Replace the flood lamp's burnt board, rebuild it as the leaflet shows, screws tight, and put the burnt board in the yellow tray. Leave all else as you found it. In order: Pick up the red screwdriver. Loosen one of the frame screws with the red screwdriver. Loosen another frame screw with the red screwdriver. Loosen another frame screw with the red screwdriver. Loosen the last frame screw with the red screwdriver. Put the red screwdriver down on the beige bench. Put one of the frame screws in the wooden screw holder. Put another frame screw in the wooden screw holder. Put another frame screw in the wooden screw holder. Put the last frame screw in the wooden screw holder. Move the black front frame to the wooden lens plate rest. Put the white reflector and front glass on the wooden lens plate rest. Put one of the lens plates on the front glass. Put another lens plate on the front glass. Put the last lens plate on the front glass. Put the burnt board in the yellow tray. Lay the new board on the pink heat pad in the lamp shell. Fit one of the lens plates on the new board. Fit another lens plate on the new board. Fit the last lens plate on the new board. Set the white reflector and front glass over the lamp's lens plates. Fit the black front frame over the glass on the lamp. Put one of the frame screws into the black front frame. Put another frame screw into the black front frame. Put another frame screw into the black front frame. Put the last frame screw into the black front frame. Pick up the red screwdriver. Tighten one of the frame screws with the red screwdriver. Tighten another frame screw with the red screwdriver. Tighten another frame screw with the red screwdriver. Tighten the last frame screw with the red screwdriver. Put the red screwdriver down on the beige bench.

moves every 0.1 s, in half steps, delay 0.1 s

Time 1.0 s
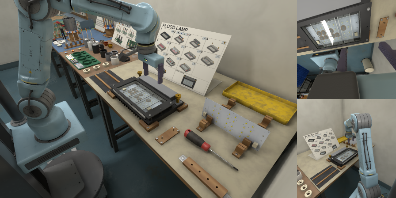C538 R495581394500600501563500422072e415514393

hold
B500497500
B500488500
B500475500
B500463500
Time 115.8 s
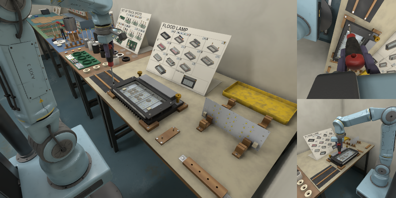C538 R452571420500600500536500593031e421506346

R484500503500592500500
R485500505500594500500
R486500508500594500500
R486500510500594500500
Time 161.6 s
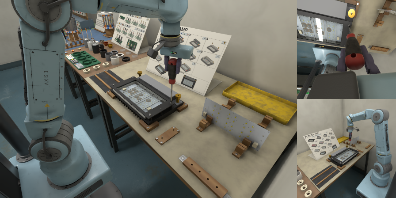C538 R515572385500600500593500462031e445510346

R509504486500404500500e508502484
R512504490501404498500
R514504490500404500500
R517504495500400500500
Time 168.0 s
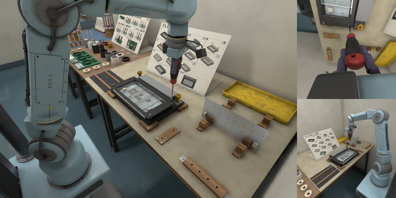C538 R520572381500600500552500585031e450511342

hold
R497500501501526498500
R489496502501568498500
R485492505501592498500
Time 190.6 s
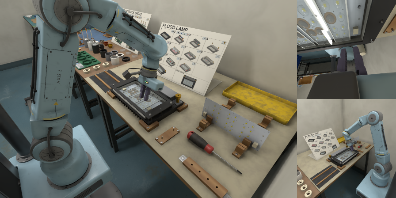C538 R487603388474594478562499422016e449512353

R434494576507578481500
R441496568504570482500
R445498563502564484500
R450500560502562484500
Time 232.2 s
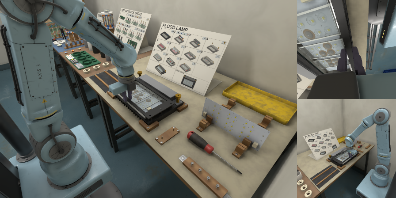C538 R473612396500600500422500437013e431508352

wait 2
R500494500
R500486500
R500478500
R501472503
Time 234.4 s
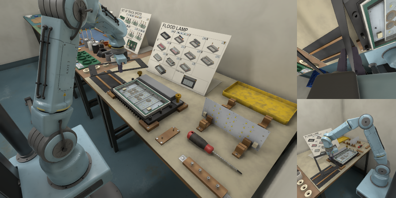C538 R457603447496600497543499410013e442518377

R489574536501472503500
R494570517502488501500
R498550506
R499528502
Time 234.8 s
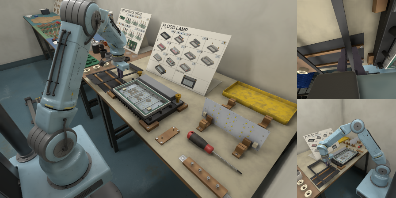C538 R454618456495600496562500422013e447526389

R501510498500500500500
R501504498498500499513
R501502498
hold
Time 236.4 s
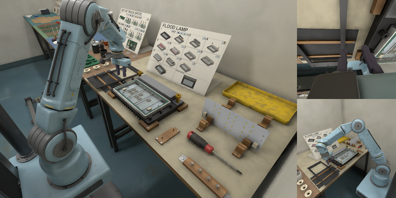C538 R454611451497599483585494448040e447525387

R509482465478440502500
R508484467477440504500
R506484466479438505500
R508486467480438503500
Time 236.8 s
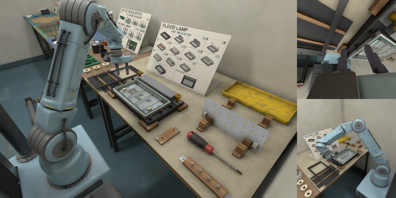C538 R456607443506595468599491494041e447524387

R511486466478438502500
R510490467478438502500
R507494470480442503500
R506500479484456503500e499496491
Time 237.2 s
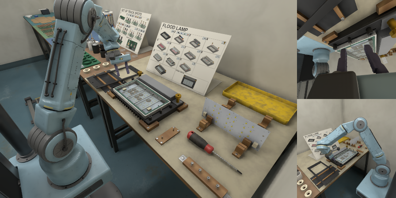C538 R458604436522589460591496541041e445522385

R505506487491472501500
R503506492496486500500
hold
hold
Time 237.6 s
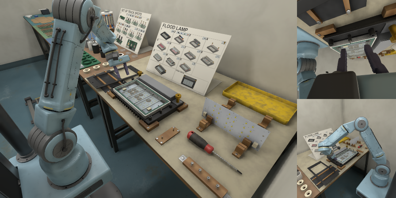C538 R459605433529587459582500557041e444522383

hold
R503512497
R506524496
R507534492
R507540492
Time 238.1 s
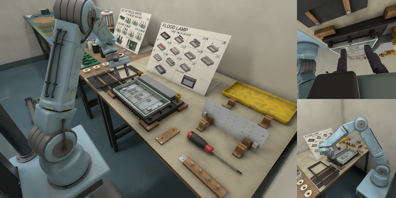C538 R459608433528587459582500557041e445522384

R507532494
R504520495
R505510493
R507504492
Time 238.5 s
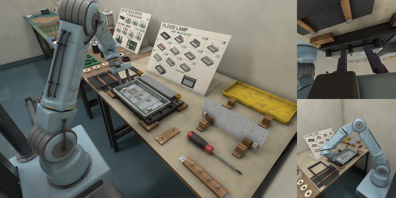C538 R461614431528587459582500557041e447524386

hold
hold
R503490497495504492500
R503480497489506483500
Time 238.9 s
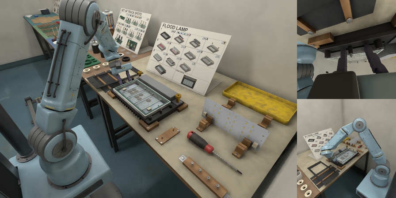C538 R461615431528587459582500557040e447524385

R503472497486508476500
R506470496485510471500
R506476496486510467500
R508484495490510464500
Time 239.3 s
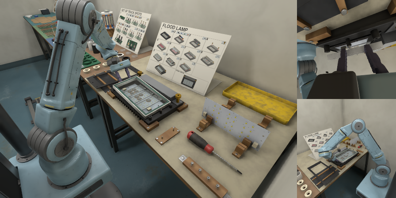C538 R462610431540577450584492554040e443524389

R508486495492508463500
R509488493494504464500
R512488490494494470500
R514488486494482476500
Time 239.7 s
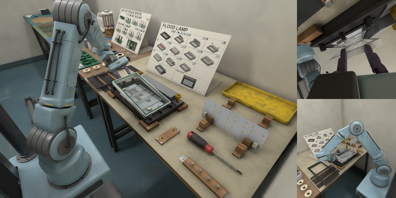C538 R463607430556562444581473552040e437526394

R513488483496472482500
R514488484495468485500
R513488488495468485500
R510492491497470484500
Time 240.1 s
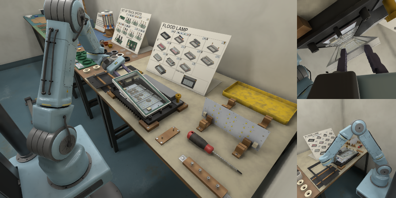C538 R465604428574550455565465567040e433523391

R506494496505478481500
R504494501515490476500
R503496503522504474500e497506514
R501496503527514472500
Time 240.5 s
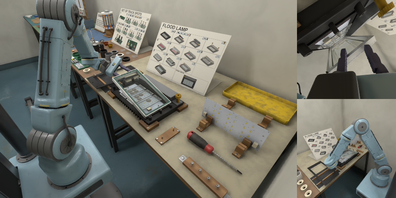C538 R467603427587540470547453574041e430522389

R502496501531520473500
R502496501530522475500
R503496499531526479500
R501498498530530483500
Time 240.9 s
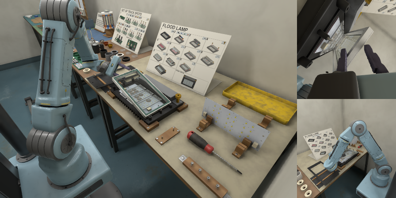C538 R467602427589529465545429555041e429524394

R501496498530530483500
R501498498528530481500
R501498498528530481500
R501496498527530480500
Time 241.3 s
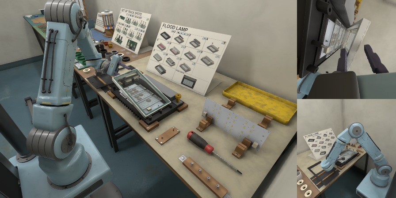C538 R467601427583527452543414526041e430527398

R501496496525534479500
R500498496524536481500
R500498496522536480500e514516514
R500498496518534481500
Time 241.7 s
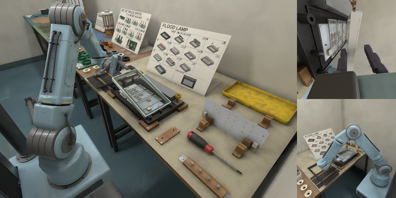C538 R467601426573527437532405498041e431530401

R501498496515528482500
R500498496512522485460
R501498498505514493500
R501498498501504498500
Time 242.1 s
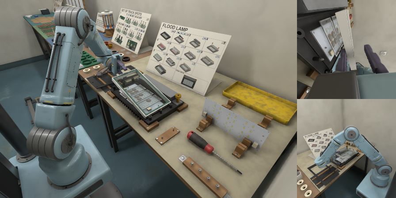C538 R467601425562526426517403480040e433533404

hold
hold
R500500500
hold
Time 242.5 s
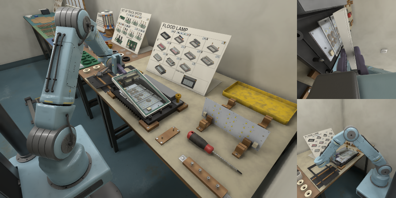C538 R467600425560526425516403480017e433533404

hold
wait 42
R501498498
R503490497506500502500
R504478495511500506500
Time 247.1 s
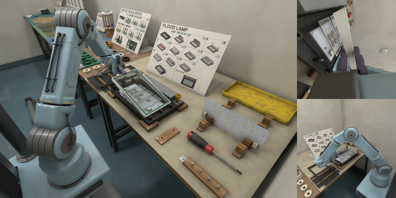C538 R467600425560526425516403480017e432533404

R509458488517500513500
R513440483525500518500
R520426475530500522500
R524422470532500524500
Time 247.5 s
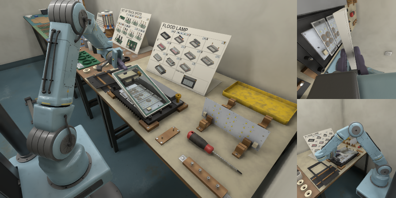C538 R469592423557540429525409469017e434525393

R528420464535500526500
R532426460533500525500
R532436459528500521500
R532444460524502517500
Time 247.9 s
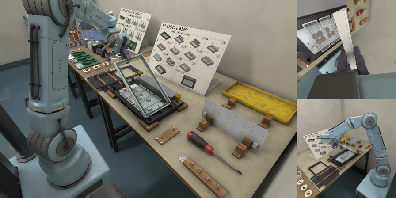C538 R475575416546567442542426448017e433513371

R524460468512502509500
R516474478
R508486490
R503494497497500497500
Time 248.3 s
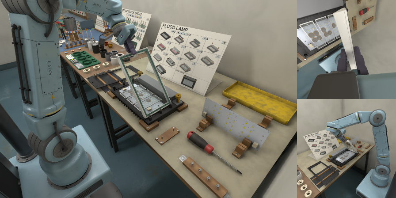C538 R480567409539578451549437439017e431510360

hold
hold
hold
hold
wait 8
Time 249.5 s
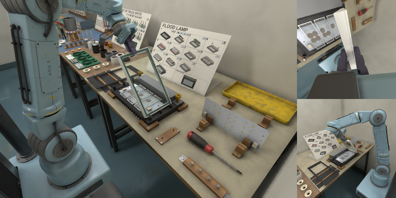C538 R481566408540577451548437439017e431510360

hold
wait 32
R500484500
R497470501
R494460504499496497500
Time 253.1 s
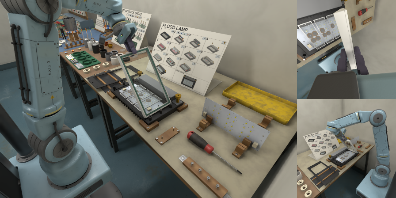C538 R481565408539577450548437440017e431510360

R490456511499488497500
R478454526498474499500
R464456540498462499500
R457462548499456497500
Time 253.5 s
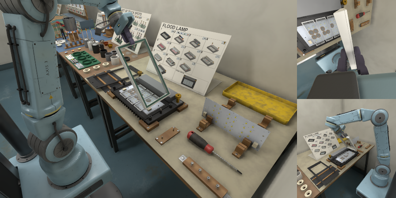C538 R478556411544578455554437445017e429509359

R454466549499454497500
R454474549497454497500
R454480551499454497500
R454482551499454497500
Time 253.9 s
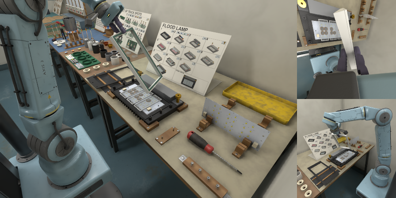C538 R468549422557577473570436467017e424508356

R452484550499454497500
R454490551499456497500
R452494550499454497500
R452498550499454497500
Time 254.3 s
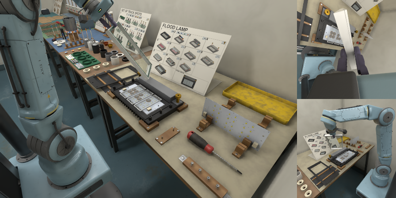C538 R458546434563577495577437493017e422508355

R450502550499454497500
R452510550501456498500
R452518550501456496500
R450532550501454496500
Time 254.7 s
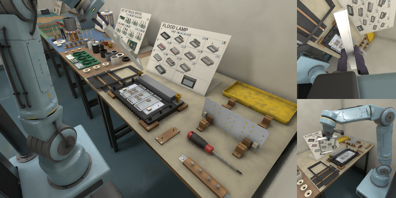C538 R447548445561577517575437521017e420508355

R450548548499456497500
R458568540499464497500
R470582529501474498500
R482574515501484498500
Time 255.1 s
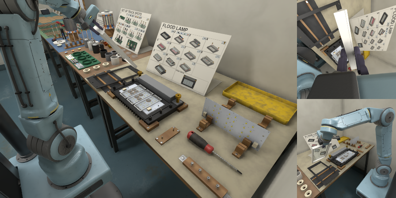C538 R436558455553577536564436543017e420508357

R490556503501494498500
R489540494
R484532486503500497500
R472536477509500488500
